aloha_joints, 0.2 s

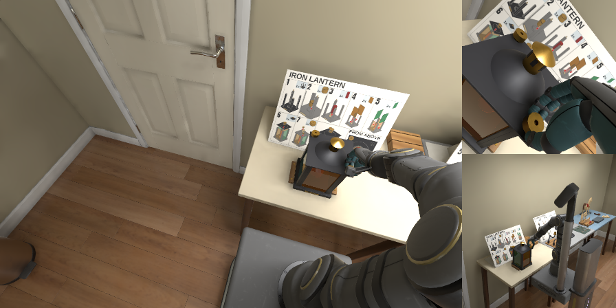R joints 24 -4 3 137 48 19 -65, 411 -79 194, -2 0 -100, 100 4 -2, 17, tips 8 26 103, 20 55 105, 6 56 105. Torso joints 567. Base. Head 16 56. Camera 7 179 747, 54 15 -83, 28 -96 0
[0.423, -0.061, 0.049, 2.386, 0.831, 0.334, -1.138, 0.21, 0.008, 0.026, 0.103, 0.020, 0.055, 0.105, 0.006, 0.056, 0.105, 0.567, 0.000, 0.000, 0.000, 0.280, 0.978]

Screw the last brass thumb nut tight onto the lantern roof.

[0.852, -0.123, 0.582, 2.431, 0.302, 0.179, -0.255, 0.01, 0.017, 0.047, 0.095, 0.018, 0.043, 0.101, 0.004, 0.043, 0.099, 0.567, 0.000, 0.000, 0.000, 0.279, 0.978]
